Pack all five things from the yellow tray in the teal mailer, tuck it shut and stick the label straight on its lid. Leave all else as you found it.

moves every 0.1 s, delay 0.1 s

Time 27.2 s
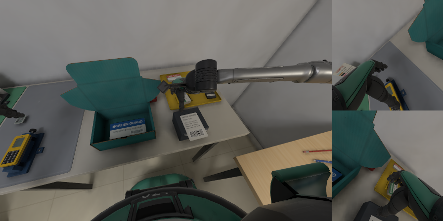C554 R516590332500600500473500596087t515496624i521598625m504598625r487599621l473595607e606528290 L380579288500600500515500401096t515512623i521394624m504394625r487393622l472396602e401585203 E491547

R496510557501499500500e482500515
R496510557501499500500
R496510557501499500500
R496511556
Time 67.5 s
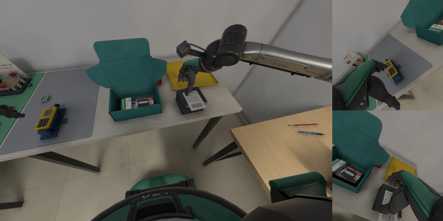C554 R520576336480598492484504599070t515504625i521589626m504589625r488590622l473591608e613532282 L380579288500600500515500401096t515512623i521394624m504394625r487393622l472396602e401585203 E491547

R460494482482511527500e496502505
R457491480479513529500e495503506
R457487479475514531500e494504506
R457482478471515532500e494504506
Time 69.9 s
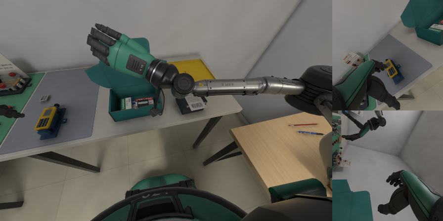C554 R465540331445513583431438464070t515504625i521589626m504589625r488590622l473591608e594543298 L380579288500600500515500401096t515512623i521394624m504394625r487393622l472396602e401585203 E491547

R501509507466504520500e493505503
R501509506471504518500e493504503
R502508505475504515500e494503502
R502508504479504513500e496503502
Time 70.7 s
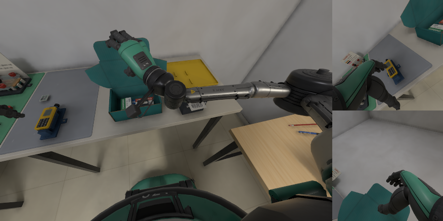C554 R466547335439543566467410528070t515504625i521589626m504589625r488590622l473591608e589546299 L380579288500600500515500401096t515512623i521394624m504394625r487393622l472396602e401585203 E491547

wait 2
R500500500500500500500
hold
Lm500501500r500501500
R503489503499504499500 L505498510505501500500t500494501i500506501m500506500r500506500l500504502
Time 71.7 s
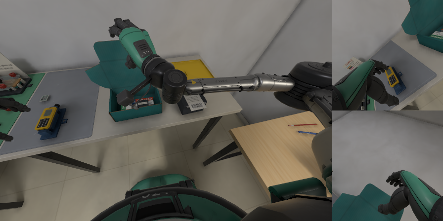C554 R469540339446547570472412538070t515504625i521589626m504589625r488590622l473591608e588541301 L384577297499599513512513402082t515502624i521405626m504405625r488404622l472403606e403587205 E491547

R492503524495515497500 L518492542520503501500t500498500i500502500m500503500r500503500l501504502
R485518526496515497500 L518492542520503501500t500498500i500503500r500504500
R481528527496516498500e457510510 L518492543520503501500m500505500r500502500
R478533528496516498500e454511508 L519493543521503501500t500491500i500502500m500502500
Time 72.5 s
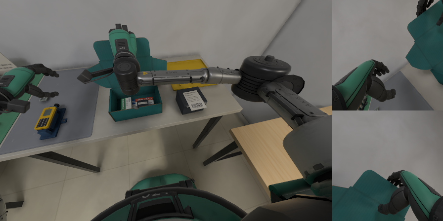C554 R461552359480559579486419557070t515504625i521589626m504589625r488590622l473591608e560544308 L399570332501579562504562421054t516482625i521415626m504412625r488410622l473408608e416596217 E491547

L519493542520503501500
L519493543520503501500e510502521
L519494544520503501500e502498521
L514496533516502501500e496496515
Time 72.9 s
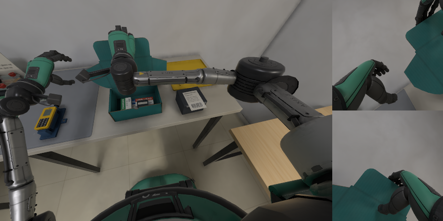C554 R460553360482559579487419558070t515504625i521589626m504589625r488590622l473591608e558544308 L407567350503559580500580440069t515495625i521411626m504411625r488410622l473408608e421598225 E491547

L506499516
hold
hold
hold
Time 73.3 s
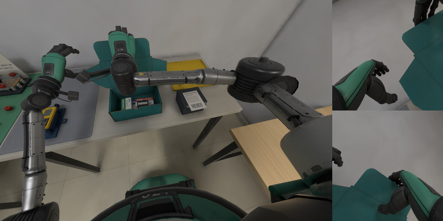C554 R460553360482559579487419558070t515504625i521589626m504589625r488590622l473591608e558544308 L410566359504548588498588452069t515495625i521411626m504411625r488410622l473408608e420597229 E491547

hold
R500501499501500500500
R501506495506500501500
R503512490511500503500
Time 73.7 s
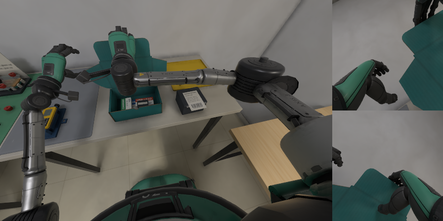C554 R460553359482558579487419557070t515504625i521589626m504589625r488590622l473591608e558545308 L410566359504548588498588452069t515495625i521411626m504411625r488410622l473408608e420597229 E491547

R504515486515500504500
R505515484516500504500
R504516484516500504500l499496502 L500500501
R504517485516500504500e496512497
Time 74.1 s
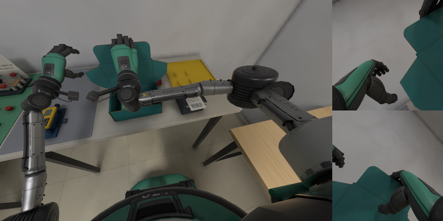C554 R462556354479539590491408538071t515504625i521592625m504589625r488590622l473597606e559549307 L410565359504548588498588452069t515495625i521411626m504411625r488410622l473408608e420597230 E491547

R504519486515500504500i499496500e494511497
R503521487514500504500i499493500l499490504
R503525489513500504500l499488505
R503530492512500504500i500491501l499487505
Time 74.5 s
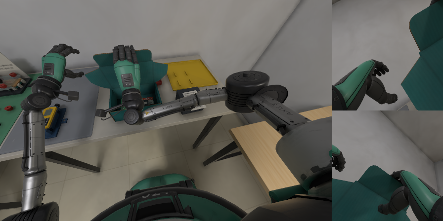C554 R463559348478517596496401517072t515504625i520593624m504589625r488590622l472599605e557553307 L410565359504548588498588452069t515495625i521411626m504411625r488410622l473408608e420597230 E491547

R502530493508500503500i500493501l500488504 L500501502
R502525492i501499501l500491503
R502520494495499500500i501502500e504517492
R501516498488499498500i500503500l499498500
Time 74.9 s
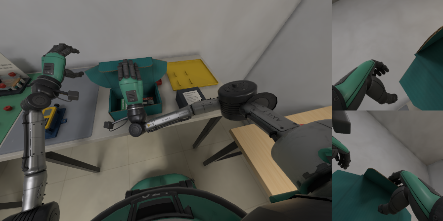C554 R464569343478508597498400507068t515504625i521587626m504589625r488590622l472586610e555559303 L410565359504548588498588452069t515495625i521411626m504411625r488410622l473408608e420597229 E491547

R500513503484500497500i500502500l499500500
R499512507483500496500l499502499
R498512508483500496500
R498511507484500496500m500497500l500506498
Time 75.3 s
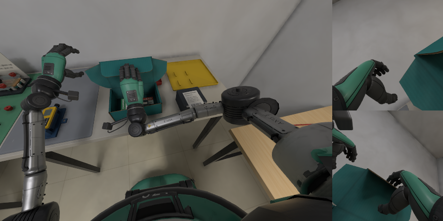C554 R464575345478528593494404527072t515504625i521592625m504592625r488590622l472584611e558563302 L410565359504548588498588452069t515495625i521411626m504411625r488410622l473408608e420597230 E491547

R499509505487500497500i500497500m500496500
R500505502490500497500i500496500m500494500l500507498
R502492493491500497500i500496500m500493500e505494503
R504477484490500497500m500492500e506489505
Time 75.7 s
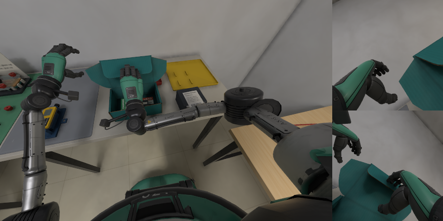C554 R464577345480543588490410542072t515504625i521590625m504593625r488590622l473588610e559563302 L410565359504548588498588452069t515495625i521411626m504411625r488410622l473408608e420597230 E491547

R505465482489500498500i500498500l500502499e506486506
R504460485490500498500m500495500e503486506
R505459482490500497500m500497500e500487505
R509464479491500497500i500501500m500501500e501488504
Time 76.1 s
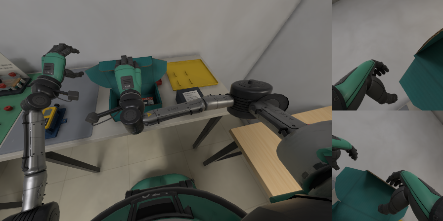C554 R465564338481556581488417554067t515504625i521588625m504586625r488590622l473588609e561558304 L410565359504548588498588452069t515495625i521411626m504411625r488410622l473408608e420597230 E491547

R522477494495498499500i500502500m500503500e523490501
R536493514501496501500m500504500e549491495
R546502528503495502500e565491488
R548503530504494502500e566488481
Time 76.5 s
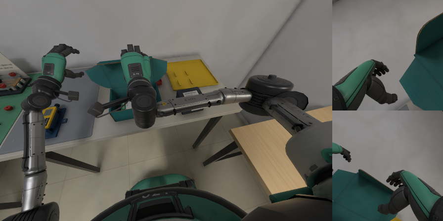C554 R476557338479560577485420558069t515504625i521589625m504589625r488590622l474588609e570554304 L410566359504548588498588452069t515495625i521411626m504411625r488410622l473408608e420597230 E491547

R547503530504494501500e563487476
R546503529504494501500e557486472
R546503529504495502500e551486469
R545503529504495502500e545487468
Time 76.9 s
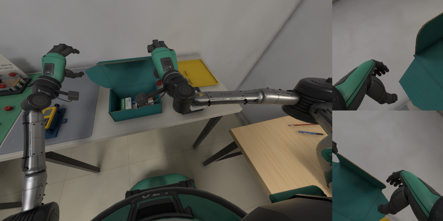C554 R494558350472555578481417552070t515504625i521589625m504589625r488590622l474588609e595549295 L410565359504548588498588452069t515495625i521411626m504411625r488410622l473408608e420597230 E491547

R539505532503494502500e533489473
R531507535503494501500e521493481
R518508540503494501500e507499493
R508511544503495501500e495504504
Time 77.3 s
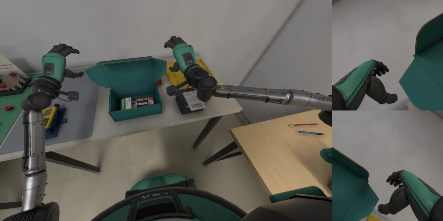C554 R508560363464551578479414546070t515504625i521589625m504589625r488590622l474588609e609545284 L410565359504548588498588452069t515495625i521411626m504411625r488410622l473408608e420597230 E491547

R498514548503494501500e484509514
R493513547503495501500
R493509531
R496503512500499501500
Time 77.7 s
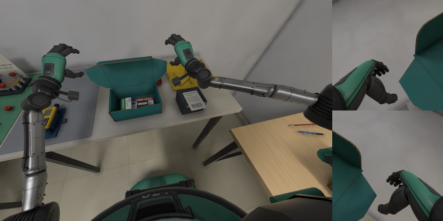C554 R508565381458548577477412542070t515504625i521589625m504589625r488590622l474588609e605547288 L410565359504548588498588452069t515495625i521411626m504411625r488410622l473408608e420597229 E491547

hold
hold
hold
hold
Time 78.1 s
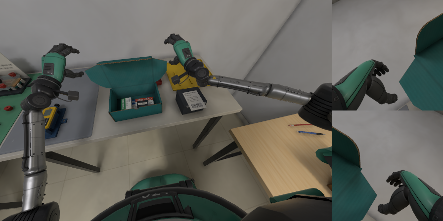C554 R508565382457548577477412542070t515504625i521589625m504589625r488590622l474588609e603548289 L410565359504548588498588452069t515495625i521411626m504411625r488410622l473408608e420597230 E491547

R491499497501500500500 L511498503501500500500
R484498494 L521495504502500500500
R482498492 L523495502
R488499492 L516498499
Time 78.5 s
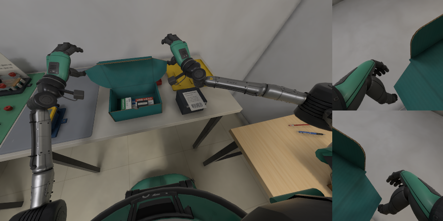C554 R504565381457547577477412541070t515504625i521589625m504589625r488590622l474588609e601549290 L415564360504546589498589454069t515495625i521411626m504411625r488410622l473408608e423598231 E491547

R492499489 L512500495
R494500487 L511500491e504502491
R495500482t503500500 L512500485e501502485
R496500477t506500500 L513500482t506500500
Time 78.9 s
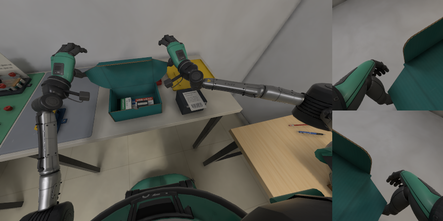C554 R501565377458547578477412541070t509504624i521589625m504589625r488590622l474588609e601550291 L420564357504546589497589454070t509496624i521411626m504411625r488410622l473408608e427600230 E491547

R494500474t509501501e505499496 L515500481t509499501e508504482
R491500475500500501500t511502501e502500498 L517500482t510499501e509503483
R488500478t511502501e498502501 L520500485t509499501e510503485
R485501480e495505503 L522501489t507499501e513503488
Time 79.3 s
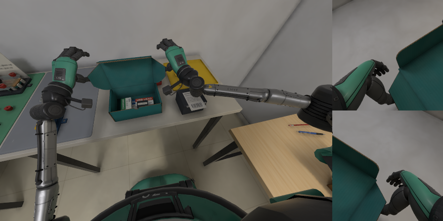C554 R499565368457547577477412540070t514504624i521589625m504589625r488590622l474588609e603549289 L425564350504546589497589454070t514496624i521411626m504411625r488410622l473408608e428600223 E491547

R482500482t506501500e491505505 L524501493t505499500e513503493
R481500486499499501500e490504506 L523500496499501499500e510502496
R485500491494495500500t502500500 L518500499495505498500t502499500
R490500496489490499500t501500500 L511500501490510496500t501500500
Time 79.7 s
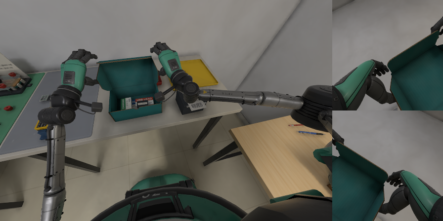C554 R492565361456548576477412541069t518505624i521589625m504589625r488590622l474588609e600551291 L434564347505547588497588453069t518496624i521411626m504411625r488410622l473408608e432601219 E491547

R492500500486487498500t501500500 L507500504486513494500t501499500
R492500502484486499500t501500500 L505501506485514493500t501499500
R493501503484486499500t501500500 L504500507486514493500
R495501504484486499500t501500500 L503501507486514494500
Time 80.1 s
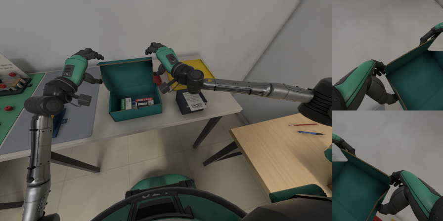C554 R489566361446562557467422553070t516504624i521589625m504589625r488590622l473588609e602546291 L438566349524562575494578438070t515496624i521411626m504411625r488410622l473408608e422598224 E491547

R496502504484487499500 L502501506486514494500
R497501504485488499500 L501502505486513494500t502498500
R498500503491492499500 L500501503491508496500
hold
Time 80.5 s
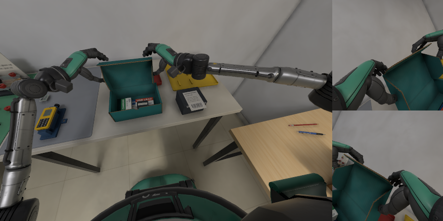C554 R487567362439572533456434561070t515504624i521589625m504589625r488590622l473588609e602537293 L439567350541572556487566426070t515496624i521411626m504411625r488410622l473408608e409591232 E491547

R500500499499499500500
hold
hold
Rt503501501
Lt503498501
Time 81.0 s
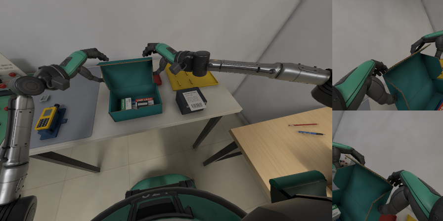C554 R487567362438573530454435561071t515504624i521589625m504589625r488590622l473588609e601535294 L439567350542572555486565425070t515496624i521411626m504411625r488410622l473408608e408590234 E491547

Rt503502501
hold
hold
Rt502502500
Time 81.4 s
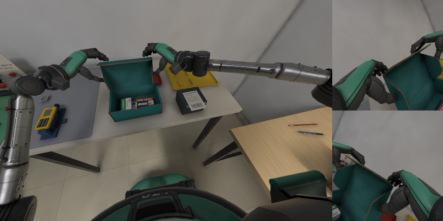C554 R487567362438573530454435561070t515504625i521589625m504589625r488590622l473588609e601535294 L439567350542572555486565425070t515496625i521411626m504411625r488410622l473408608e408590234 E491547

Lt503498500
hold
Rt502501499
hold
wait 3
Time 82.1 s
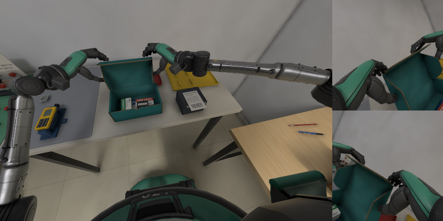C554 R487568362438573530454435561070t515504624i521589625m504589625r488590622l473588609e601535294 L439567350542572555486565425069t515495625i521411626m504411625r488410622l473408608e408590234 E491547

Lt503499500
Rt503501501
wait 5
Lt503499500
hold
hold
hold
hold
R499501500497498500500t501503500i500497500m500497500r500498500l499500500 L501501500497503498500t502496500i500501500m500503500r500503500l500505501
R499503500494495500500t500505500i500495500m500495500r500495500l499497500 L501503501494506497500t501494500i500503500m500505500r500505500l500507501
R499504501492493500500i500494500m500495500l499498500 L501504502493508497500t500494500m500505500r500505500
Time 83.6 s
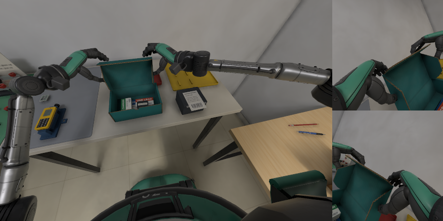C554 R487568362438573529454436562069t515505624i521589625m504589625r488590622l473588609e601534294 L439567350543573554486564425069t515495624i521412626m504411625r488411622l473409609e408590234 E491547

R499505501492492499500t501505500m500496500r500495500l499500499 L501505502493508497500i500503500m500504500r500504500
R499504501492492499500m500499500l499502498 L501504502493508497500i500503500
R499503501492493499500t502511500i500494500m500497500 L500503502492508496500t501494500i500502500
R499503501492493499500t501507500i500496500r500494500l499496498 L500503502492507497500t502490500i500504500m500503500r500504500l500504500
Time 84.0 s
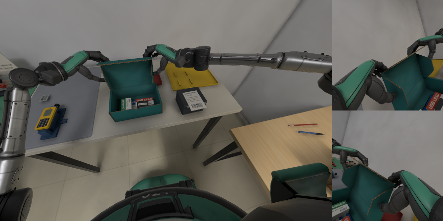C554 R486569362436576514447443563058t514510624i521583625m504584625r488584622l473584611e598527296 L440569351551575541480557421059t514490624i521415626m504417625r488416622l473415609e405587239 E491547

R499503501491492499500t501500500i500501500m500499500r500499500l500501499 L501503501492508497500t502493500i500502500m500502500r500504500
R499504500489490499500t501496500r500501500l500502500 L502504500490510496500t501502501i500501500m500499500r500499500l500499500
R499506498488488499500m500501500l500503500 L502505499489512495500t501505501m500498500
R501507491494490500500t501497500 L504508492495510497500t501505500
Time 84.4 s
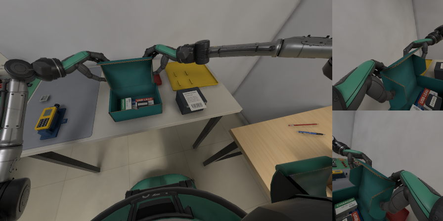C554 R486571361436577497439452563054t514512624i521582625m504582625r488582622l473584609e593520299 L440570350559577525472548417052t514485624i521418626m504419625r488419622l473418609e403584244 E491547

R503509484503493501500 L505510484503507500500t502503500
R505512478511496503500t502499500 L506512478511504502500
R506513477514498504500t502500500 L505512477514501503500
R507515478515500504500 L503515478515500504500r500502500l500501500
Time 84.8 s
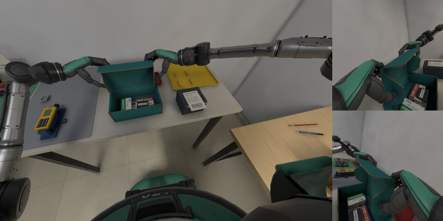C554 R487574356436577490433451555058t514509624i521583625m504582625r488583622l473585609e595522298 L442574345562576519464549421058t514491625i521418626m504417625r488417622l473415609e404585242 E491547

R507516482515500504500t502501500i500499500 L501516481515499504500t501494500i500503500m500502500r500506500l500505500
R508518485515500504500i500498500 L499518483515500504500t500492500i500504500
R509517488514500504500 L497518485513500503500
R507512493509501503500t501501501i500497500 L497512491509500502500t500494499i500506499m500502499r500503500l500503500
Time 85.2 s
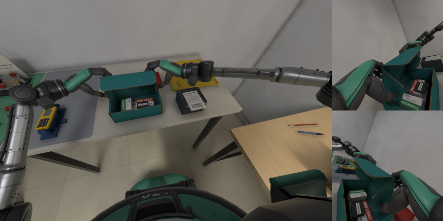C554 R490580349433574505435438543058t516510624i521584625m504582625r488583622l473585609e603537292 L442580338558573535461563433055t515488625i521417626m504419625r488421622l473419609e408591229 E491547

L499505496i500507499m500503499r500503500l500503500
Rt500501501 Lm500503500r500503500l500503500
Rt500501500i500498500 Li500505500l500502500
Rt499500500r500499500l500499500 Lt501499500i500504500
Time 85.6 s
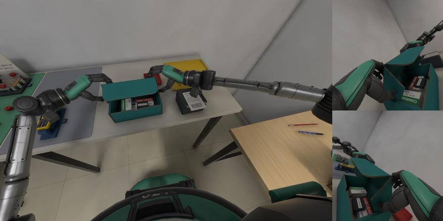C554 R491583347431571512437433539057t516510625i521582625m504582625r488583622l473585609e606543288 L442583335557571541460568438049t515484624i521418625m504421625r488425622l473423609e410593224 E491547

Rt499504499i500497500m500498500r500494500l500494500 L495494502496499501500i500502500
Rt500509499i500495500m500497500 L486482506490497502500t500501500i500501500m500499500r500499500l500499500
R500500500t500508499 L486468501486495503500i500498500m500498500r500498500l500498500
Ri500494500m500497500r500496500l500497500 L497458486485494503500t500505500i500495500m500495500r500491500l500493500e473480507
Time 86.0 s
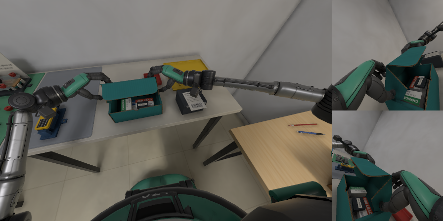C554 R491583347431571512437433539054t515513624i521582625m504581625r488578622l473580609e606543288 L439580336555574538460563434048t515484624i521420625m504422625r488425622l473424609e407591226 E491547

Rt500502500r500496500l500496500 L511456475486495503500t500505500i500497500e477481503
Rt500501500i500495500 L520458474486495503500e479481507
Rt501499500i500496500 L530471484486495503500i500501500l500496500e484482517
L542488498486495503500m500499500l500497500e493487529
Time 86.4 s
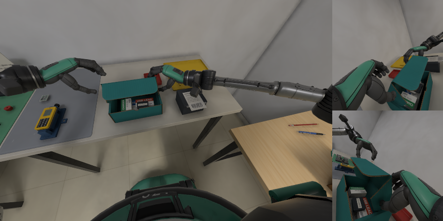C554 R491583347431571512437433539049t515515624i521581626m504578625r488574622l473576609e606543288 L441564329549583526463547420057t515489624i521416625m504418625r488417622l473417609e397583229 E491547

Rt501499500 L552501508487496503500e504492539
Ri500497500 L557506513487496502500
Rt500499500 L548518509490496502500
Rm500501500 L530536501
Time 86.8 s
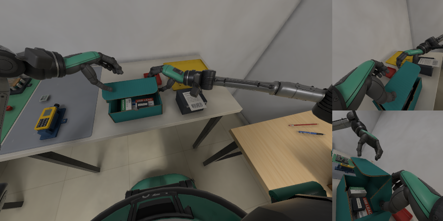C554 R491583347431571512437433539050t515514624i521581626m504578625r488574622l473575609e606543288 L460563329544589512467529410058t515489624i521417625m504417625r488417622l472414609e398579243 E491547

R504499503 L512542496501499500500
R512495509 L502531496506498501500
R520491514t500499500i500502500m500503500r500508500l500506500 L499518500510497502500
R524490517t500497500i500504500m500504500r500510500l500509500 L499513503511496503500t499499501
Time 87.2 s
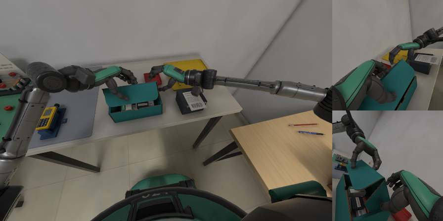C554 R494583349431572512437433539050t515514624i521579626m504579625r488574622l473575609e607542288 L468576329542590513469527409059t516490624i521416625m504417625r488417622l473414609e401583240 E491547

R520493514l500508500 L499512504511496503500
R510496507 L499512504512497503500
Rl500502500 L498511504512497502500t498499500
L498511504512496502500r500501500l500502500
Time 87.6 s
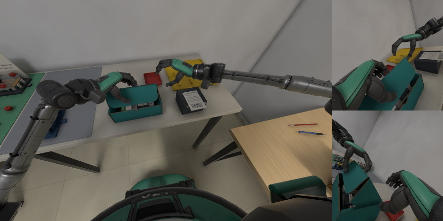C554 R501580354431571512437433539056t515511624i521582626m504583625r488583622l473584609e608539287 L467580331538588528473540413059t516491625i521416625m504417625r488417622l473414609e401586232 E491547

L498509503509497502500t499495500i500503500m500501500r500505500l500506500
L499506502505498502500t499493499i500504500m500502500
Li500505500r500504500
Lm500503500r500503500l500502500
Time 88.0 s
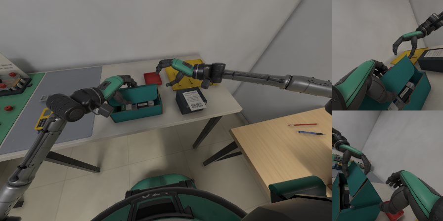C554 R501580354431571512437433539057t515511624i521582626m504583625r488583622l473586609e608539287 L466583332534585540475550417056t516488625i521416625m504418625r488420622l473419609e403588226 E491547

Lt500497500r500503500l500502500
R501500499501501500500t500504500i500498500m500497500r500497500l500497500 L500502501t500499500i499504500m500501500
R510501490503506502500t500509500i500492500m500491500r500492500l500491500 L499508500i499503500
R520502479505512504500t500512500i500488500m500488500r500488500l500488500 L499514498t499499500
